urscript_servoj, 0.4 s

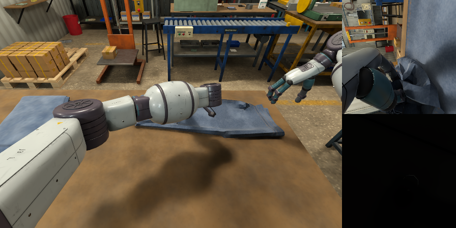R joints 85 44 -25 56 85 -108 -86, 790 -503 150, -1 0 -100, -1 100 0, 90, tips 21 3 153, 30 113 155, 6 113 155. L joints 98 7 -88 72 12 -109 38, 847 21 75, -1 84 -55, -100 -1 0, 2, tips 26 -56 151, 30 -85 154, 5 -73 157. Torso joints 432. Base. Head 0 43. Camera 221 0 591, 73 0 -68, 0 -100 0
servoj([1.4903, 0.7664, -0.4448, 0.9736, 1.4917, -1.8908, -1.5065]) # right
rq_move(62) # right
set_thumb([0.021, 0.003, 0.153]) # right
set_index([0.030, 0.113, 0.155]) # right
set_middle([0.006, 0.113, 0.155]) # right
servoj([1.7115, 0.1201, -1.5359, 1.2636, 0.2039, -1.9018, 0.6682]) # left
rq_move(250) # left
set_thumb([0.026, -0.056, 0.151]) # left
set_index([0.030, -0.085, 0.154]) # left
set_middle([0.005, -0.073, 0.157]) # left
set_torso([0.432])
set_base([0.000, 0.000, 0.0000])
set_head([-0.0008, 0.7496])

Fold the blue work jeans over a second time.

servoj([1.4918, 0.7666, -0.4446, 0.9743, 1.4918, -1.8916, -1.5056]) # right
rq_move(63) # right
set_index([0.030, 0.113, 0.154]) # right
servoj([1.7641, 0.1555, -1.5212, 1.3234, 0.2380, -1.9354, 0.6377]) # left
rq_move(255) # left
set_thumb([0.024, -0.065, 0.147]) # left
set_index([0.030, -0.081, 0.153]) # left
set_middle([0.006, -0.061, 0.152]) # left
